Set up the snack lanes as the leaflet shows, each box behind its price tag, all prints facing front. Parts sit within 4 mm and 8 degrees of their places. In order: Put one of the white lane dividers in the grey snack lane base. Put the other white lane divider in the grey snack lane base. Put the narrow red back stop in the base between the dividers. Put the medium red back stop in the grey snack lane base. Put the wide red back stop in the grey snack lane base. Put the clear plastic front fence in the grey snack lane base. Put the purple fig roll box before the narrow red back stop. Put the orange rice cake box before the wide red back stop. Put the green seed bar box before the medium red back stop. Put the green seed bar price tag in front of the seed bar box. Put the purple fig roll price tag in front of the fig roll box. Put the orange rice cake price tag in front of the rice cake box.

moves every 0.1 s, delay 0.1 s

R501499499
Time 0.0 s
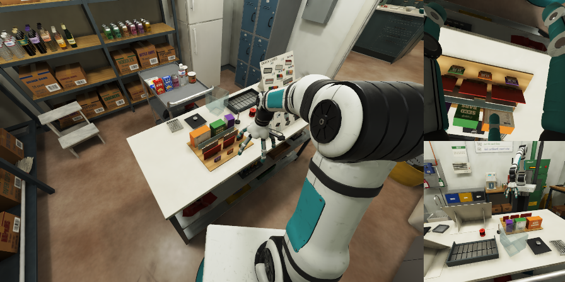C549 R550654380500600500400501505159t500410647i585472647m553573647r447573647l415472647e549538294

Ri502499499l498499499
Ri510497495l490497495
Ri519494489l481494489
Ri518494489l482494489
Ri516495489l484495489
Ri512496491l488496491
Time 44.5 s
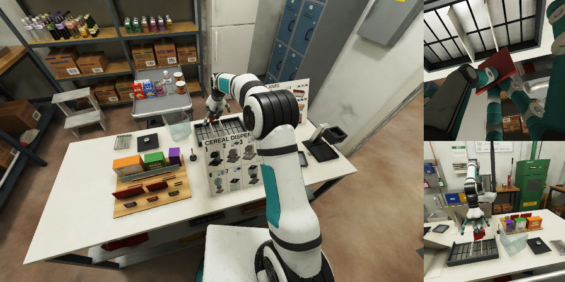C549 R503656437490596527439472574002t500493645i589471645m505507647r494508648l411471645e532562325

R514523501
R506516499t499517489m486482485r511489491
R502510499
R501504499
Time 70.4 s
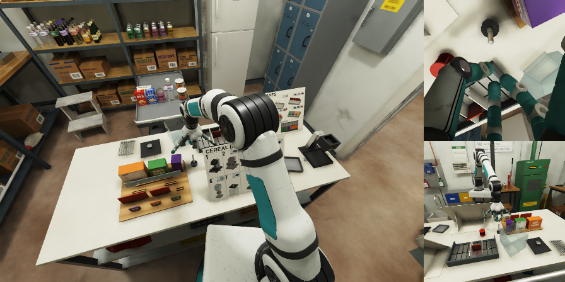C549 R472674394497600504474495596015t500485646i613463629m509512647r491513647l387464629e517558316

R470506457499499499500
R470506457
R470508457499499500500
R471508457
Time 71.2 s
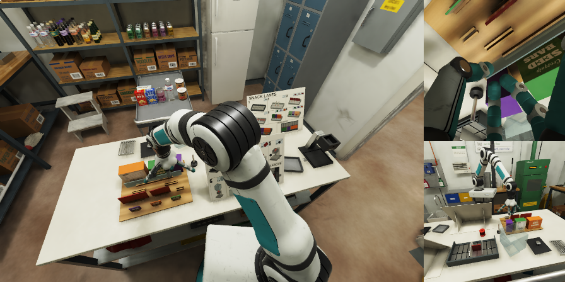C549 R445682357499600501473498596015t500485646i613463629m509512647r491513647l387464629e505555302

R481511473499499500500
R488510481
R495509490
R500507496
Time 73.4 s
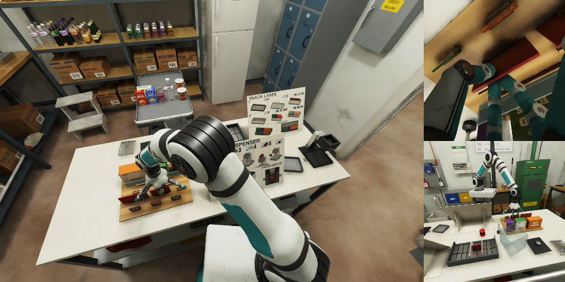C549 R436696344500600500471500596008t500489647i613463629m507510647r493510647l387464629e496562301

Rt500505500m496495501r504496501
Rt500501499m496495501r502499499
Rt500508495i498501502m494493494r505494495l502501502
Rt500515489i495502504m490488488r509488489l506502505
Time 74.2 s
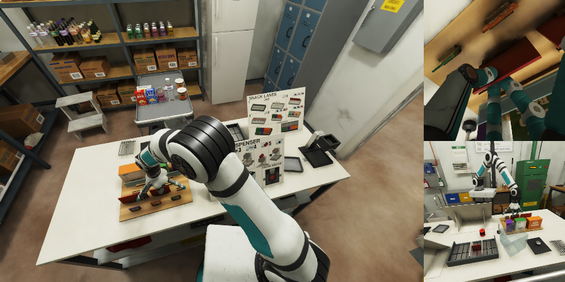C549 R436696344500600500471500596001t500493646i607465634m506507648r494507646l393465634e496562301

Ri494502504l506502504
Ri494502504l506502504
R501498499i494502504l507502504
R501495499i493502504l507502504
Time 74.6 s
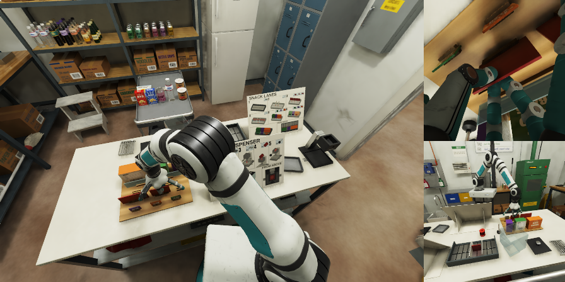C549 R436696344500600500471500596002t500493646i600468639m506507648r494507646l400468639e496562301

R501490499m489486488l507502504
R502483501l506502503
R505476506501500500500i496501502m489486489l505501502
R511470514503500501500
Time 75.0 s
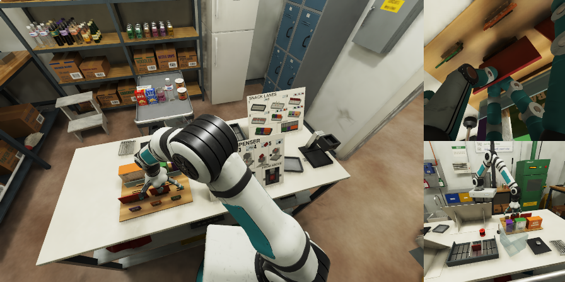C549 R437692344500600500471500596001t500493646i593470643m506507647r494507646l408470644e497560300

R516467522505500502500
R520465528506500502500
R522464531506501502500i498501501r511484488
R522464532506501501500
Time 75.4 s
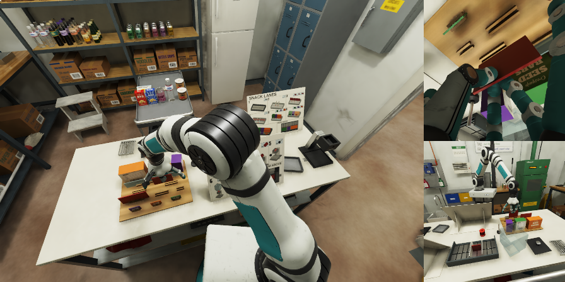C549 R442679354497600507471493596002t500493646i591470645m506507648r495507646l411471645e506552298

R522465532505500501500
R523466533505500502500
R524466534506500502500
R524466534506500501500
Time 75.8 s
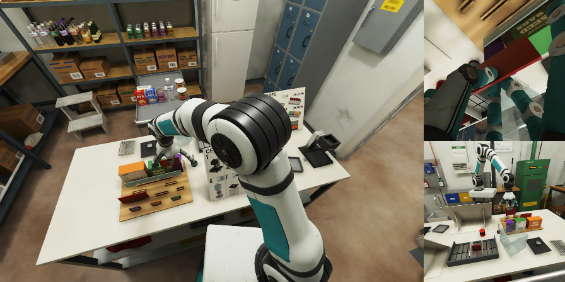C549 R452664369494599514472485595002t500493646i589471645m506507648r494507647l411471645e515547297

R523467534506500501500m489487490r512484487
R524468534506501502500
R524469535506501502500
R525470536506500501500
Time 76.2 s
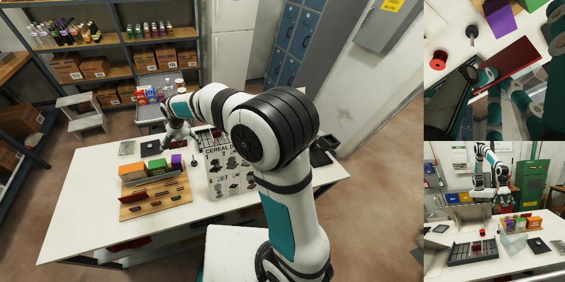C549 R462649384492597523473476593002t500493646i589471645m506508648r495507647l411471645e522544297

R526472536506500501500
R526475537506501502500
R527479539507501502500
R528487541508500502500t501518488r512483486
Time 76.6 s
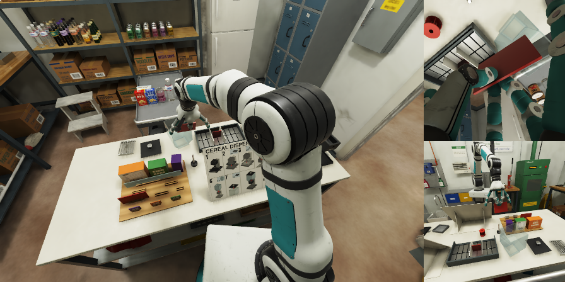C549 R472638401489595531474468591002t500493646i589471645m506508648r495507647l411471645e527543299

R528496541508500503500
R526512537507501502500
R523527532507501502500
R517539523506500502500
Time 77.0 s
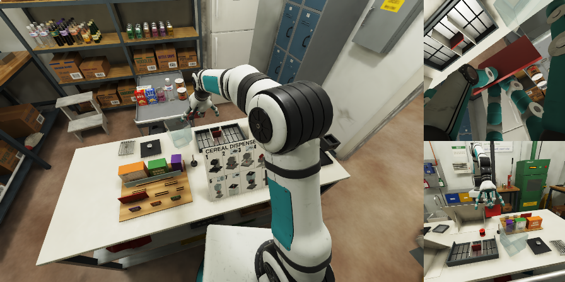C549 R483637420486590540476457587002t500493646i589471645m506508648r495507647l411471645e530546306

R512546514505500501500t501518488m490488491r512482486
R508551508504500501500
R506551505503500501500
R504549502
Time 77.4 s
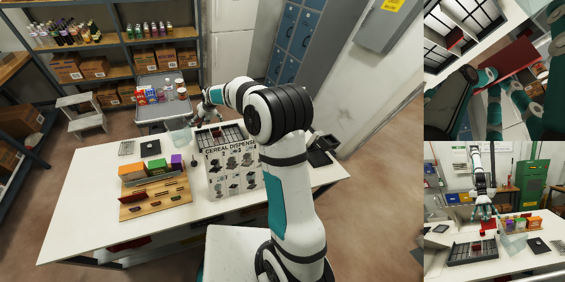C549 R489659429484587547477451584002t500493646i589471645m506508648r495507647l411471645e529555317

R502545500
R502537499
R502528499
R501518498
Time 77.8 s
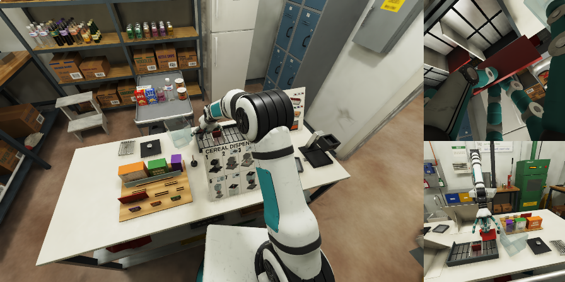C549 R490678429484587547477450584002t500493646i589471645m506508648r495507647l411471645e527562324

R501510498
R501504498
R501500499t501518487r513482484
Rt501518487m490489491
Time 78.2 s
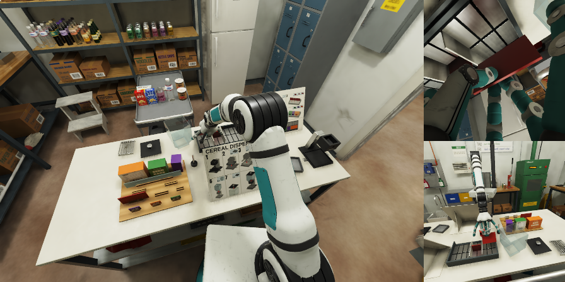C549 R490682429484587548477450584002t500494646i589471645m506508648r495507647l411471645e526563325

Rt501518487
R501499499t501518488
R501501499500500499500t501518488r513481485
R501504499499500499500t501518488
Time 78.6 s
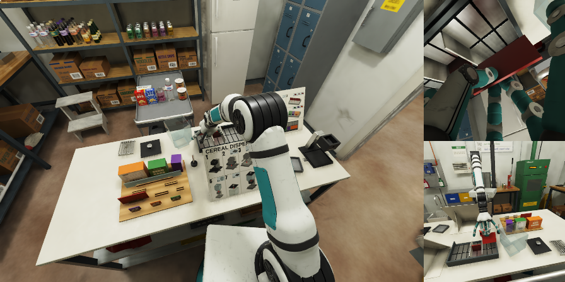C549 R490682429484587548477450584002t500494645i589471645m506508648r495508646l411471645e526563325

R501507499499500499500t501518488m490489492
R503509499t501518487r513481484
R504507499t502518488
R505504499t502518487
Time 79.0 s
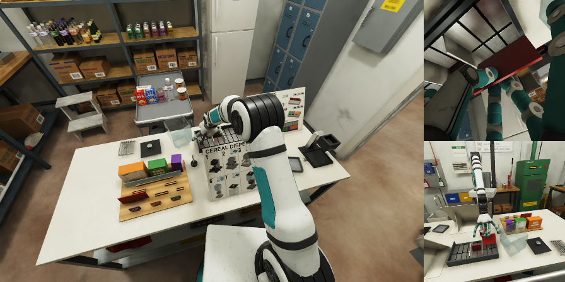C549 R490686429486587547476451584002t500494646i589471645m506508648r495508647l411471645e526566327

R505502500t502518488
R504502500500500499500t502518488
R502505499500500498500t502518488
R500508498t502518488
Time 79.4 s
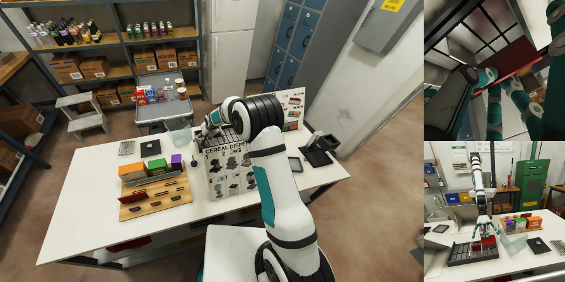C549 R492688430486587547476451584002t500494646i589471645m506508648r495508647l411471645e526566327

R500511499501500499500t502518488
R501511499t502518487r513480483
R501507499t502518487
Rt502518487
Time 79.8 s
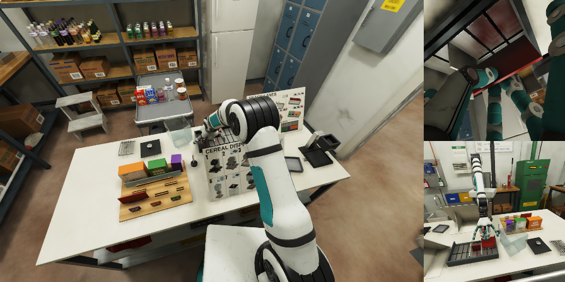C549 R492693430488587547475451584002t500494646i589471645m506508648r495508647l411471645e525569329

Rt502518487m491489492
Rt502518487
Rt502518487
R501501499502499501500t502518487m491490492
R501504499504499502500t502518487
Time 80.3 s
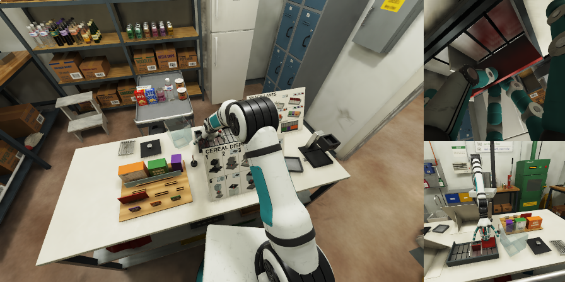C549 R492693430488587547475451584002t500494646i589471645m506508648r495508647l411471645e525569329

R501505499t502518487r514480483
R501504500t502518488
R500503500501502500500t502518488
R500502499502503501500t502518488
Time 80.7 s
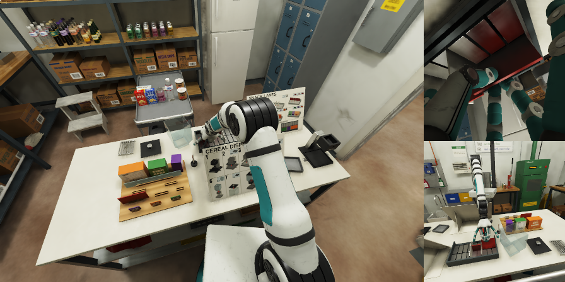C549 R491696430486585550475448582002t500494645i589471645m506508648r495508647l411471645e525570330

R500501500501499501500t502518487
R502500502500495500500t502518487
R502499503499495500500t502518487r514479482
R499499502497501500500t502517487
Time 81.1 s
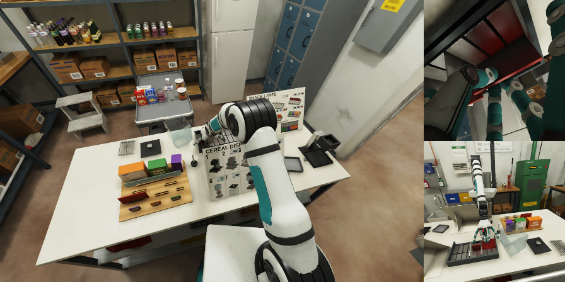C549 R491697431485585551475447581002t500494645i589471645m507508648r495508647l411471645e525571331

R498499504493505498500t503517488
R498498507488502496500t503517488
R498499509485498496500t503517488m491490493
R498500510483498496500t503517488
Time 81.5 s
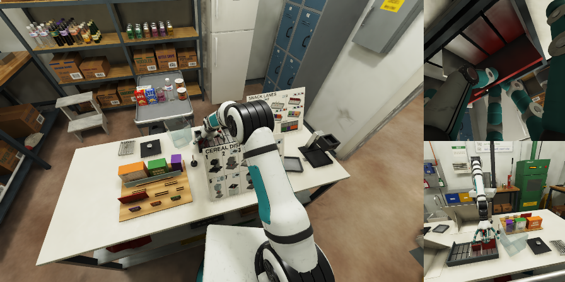C549 R491696433489590542475457586002t500494645i589471645m507508648r495508647l411471645e524575333

R498501509482500495500t503517488
R498501508483500495500t503517488
R498500507485500496500t503517488
R500500503491500498500t503517488
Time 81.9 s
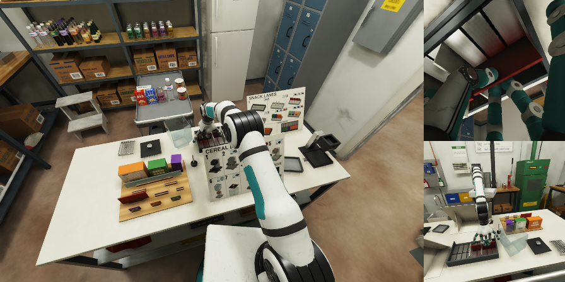C549 R489697437496599514471485595002t500494645i589471645m507508648r495508647l411471645e522594341

R501500500t503517488r514479481
Rt503517488
Rt503517488
Rt502514491m492492494r511483486
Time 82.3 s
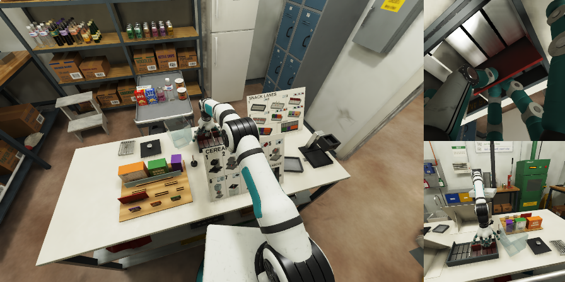C549 R489697438497600509471490595002t500494645i589471645m507508648r495508646l411471645e522596342

Rt501505497m497497498r505493496
Rt500499500m501500500r500500501
Rm500501500r500501500
Rm500501499r500500499
Rt500499499m500501499r500500498
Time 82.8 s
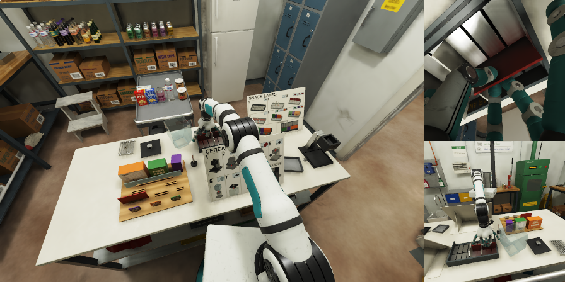C549 R489697438497600509471490595006t500492646i589471645m508510649r494510648l411471645e522597342

Rt500497499m501502499r499501499
Rt500493500i507498496m503504499r497504499l493498497
R501498499500500500500t500492501i513496492m502503499r497503500l487496493
Rt500495501i515495491m501502499r498502500l487496492
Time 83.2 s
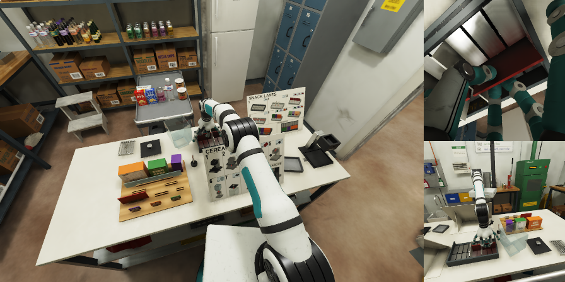C549 R489697437497600509471490595012t500488645i592470644m509512647r493511646l408470644e522597342

Rt500499501i515495490m500500499l487496491
Rt500500501i512496491l488496491
Ri508497493m499499500l490497492
hold
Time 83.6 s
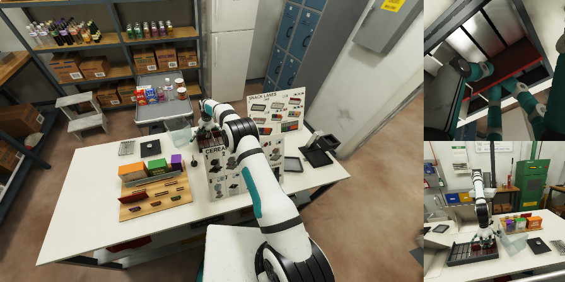C549 R489697437497600509471491595016t500485646i608465634m510513646r491513646l394465634e522597342

hold
R501494498
R501489498i501500499l499500499
R501480497
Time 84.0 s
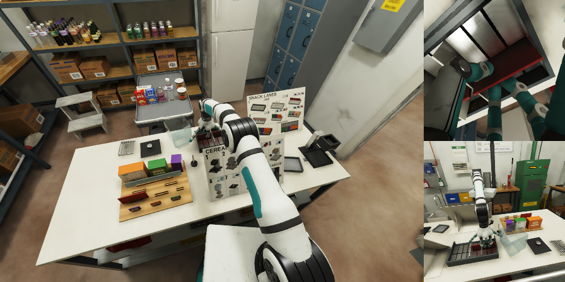C549 R489697437497600509471491595015t500484647i612463630m509512647r491513646l388463630e522596342

R501473493
R499469480
R497471466499500499500
R494476455499500498500
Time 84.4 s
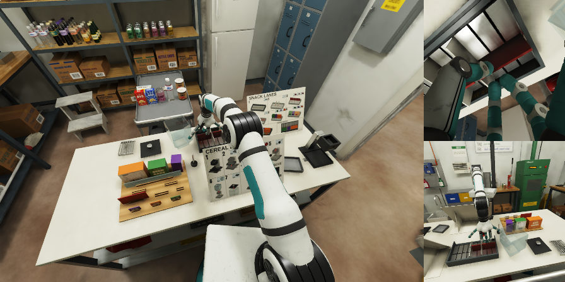C549 R489687433497600509471490595015t500484647i613463629m509512647r491513646l387464629e522586338

R490483449499500498500
R486489447499500498500
R483493448499500498500
R479495449499500498500
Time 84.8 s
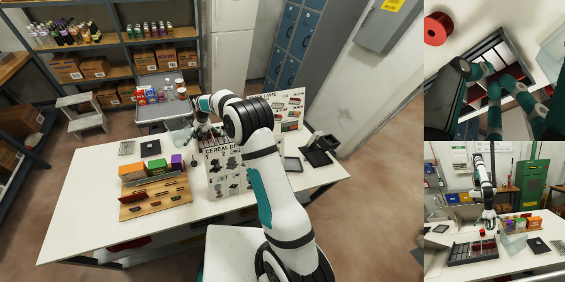C549 R484679410500600509471492595015t500484647i613463629m509512647r491513646l387464629e520563322

R477496450499500498500
R475498450
R473499452499500499500
R470500454498500498500
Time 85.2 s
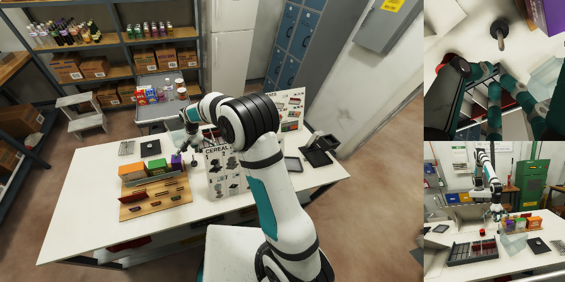C549 R475678391502600508471493595015t500484647i613463629m509512647r491513646l387464629e517557314

R468501455
R466501456499500499500
R464501458499500498500
R462502460
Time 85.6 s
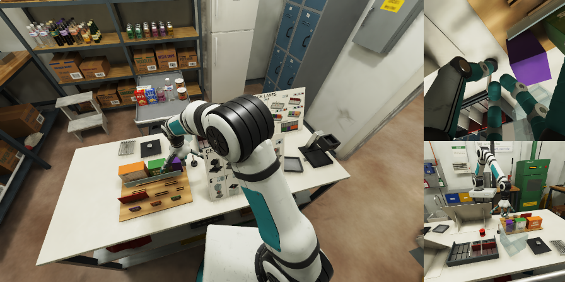C549 R461678371505600507471495595015t500484647i613463629m509512647r491513646l387464629e511554305

R461503462499500499500
R459503464499500499500
R458503465499500499500
R456503467499500499500
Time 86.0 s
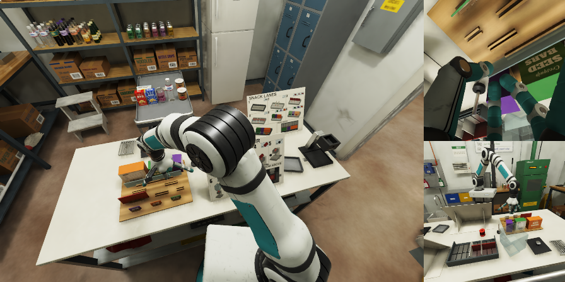C549 R441680353508599506471497596015t500484647i613463629m509512647r491513646l387464629e499557298

R454504470499500499500
R453505473499500499500
R453505476499500499500
R453506480499500499500
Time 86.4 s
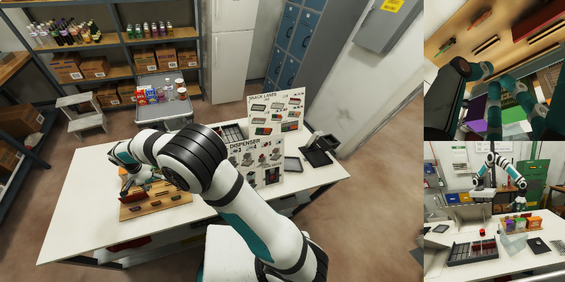C549 R423682341510599505471498596015t500484647i613463629m509512647r491513646l387464629e491563296

R456507483500500499500
R463507488500500499500
R472507493
R485508497500500500500
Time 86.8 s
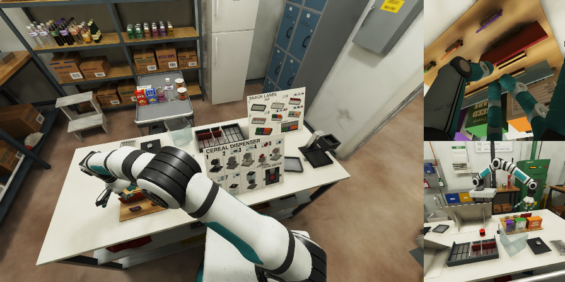C549 R404685334513599504471500596015t500484647i613463629m509512647r491513646l387464629e479577294

R495508499
R500504499
hold
R501499499
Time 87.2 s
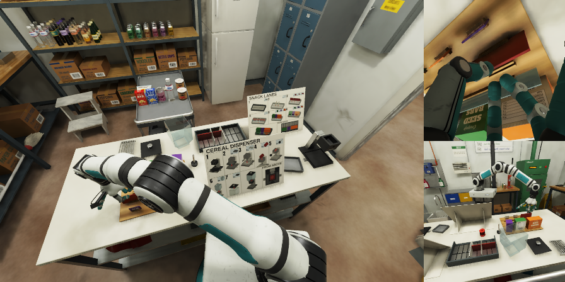C549 R399689333514599504471500596015t500484647i613463629m509512647r491513646l387464629e476582294

hold
hold
R501502500
R501506500
R501511500
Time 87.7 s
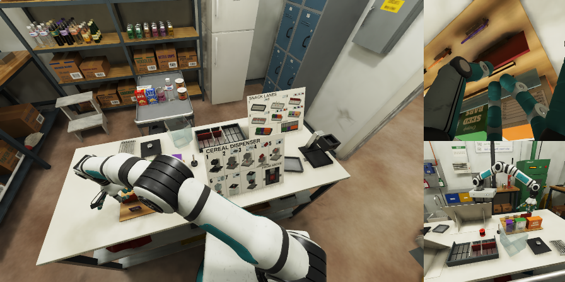C549 R399689333513599504471500596015t500484647i613463629m509512647r491513646l387464629e476583294

R501515500
R501513500
R501508499
R502503499
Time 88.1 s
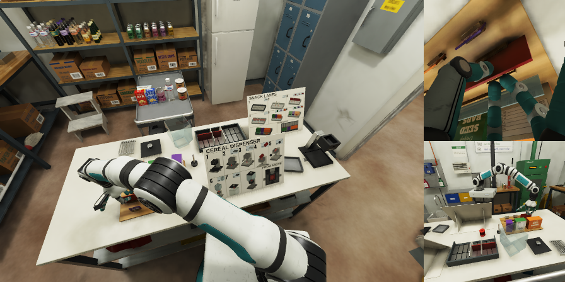C549 R399695334513599504471500596015t500484647i613463629m509512647r491513646l387464629e475586294

hold
hold
hold
Rt500502500m499498500r500499500
Rt500505500m497496500r502496500
